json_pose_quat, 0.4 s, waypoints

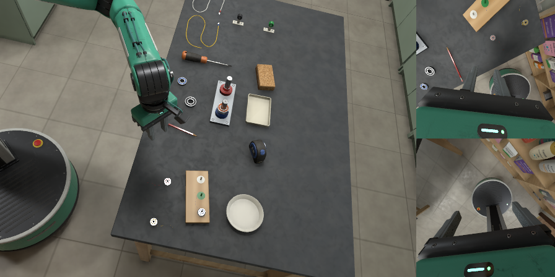R 346 28 316, 0 0 -100, 0 -100 0, 110. L 548 471 206, 12 0 -99, 0 -100 0, 34. Camera 892 206 995, -27 40 -88, 66 74 14
{"right": {"position": [0.346, 0.028, 0.316], "rotation": [0.001, 1.000, 0.000, -0.001], "gripper": 0.110}, "left": {"position": [0.548, 0.471, 0.206], "rotation": [0.001, 0.998, -0.002, 0.060], "gripper": 0.034}}

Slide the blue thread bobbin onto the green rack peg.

{"right": {"position": [0.346, 0.027, 0.316], "rotation": [0.000, 1.000, 0.000, -0.001]}, "left": {"position": [0.692, 0.469, 0.160], "rotation": [0.000, 0.995, -0.002, 0.099]}}
